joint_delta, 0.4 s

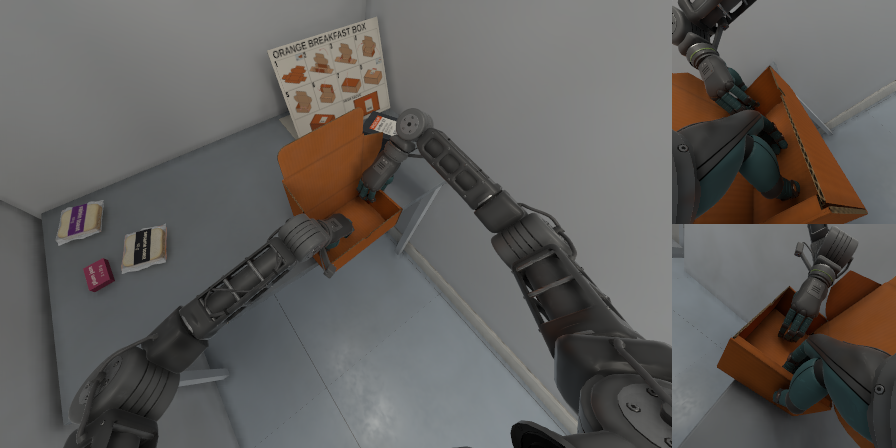R joints 47 42 -35 72 89 -96 -88, 566 -308 850, 7 -2 -100, -24 97 -4, 7, tips 16 33 124, 22 55 123, 5 56 121, -12 57 119. L joints 57 10 -76 90 46 -59 3, 491 -150 818, 15 4 -99, -33 94 -1, 51, tips 15 -14 125, 21 -81 126, 4 -79 125, -12 -80 122. Torso joints 288. Base. Camera 221 -27 1435, 45 -20 -87, -41 -91 0

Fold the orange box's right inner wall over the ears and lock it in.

R498508463554425519538493t505540478i498482491m500494499r500499499 L497499491495499491500500t501499499i503499500m500500500r500500499 T498 B500500500
